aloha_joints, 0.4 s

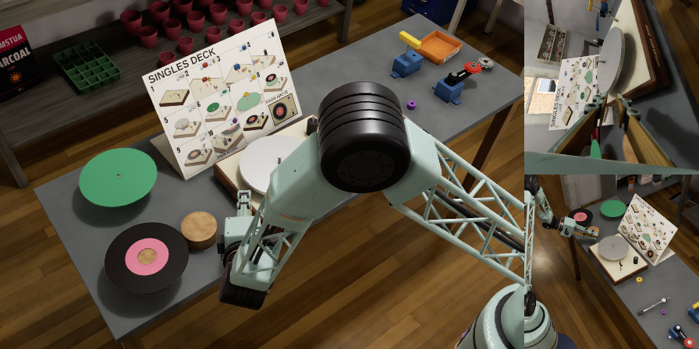R joints -53 46 119 94 -68 70, 690 356 118, 76 -52 -38, -34 18 -92, 21. Torso joints 159. Camera 0 806 1207, 52 -38 -76, -58 -81 1
[-0.924, 0.796, 2.069, 1.640, -1.184, 1.227, 0.12, 0.159]

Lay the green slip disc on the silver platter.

[-0.863, 0.729, 2.112, 1.341, -0.989, 1.172, 0.12, 0.159]
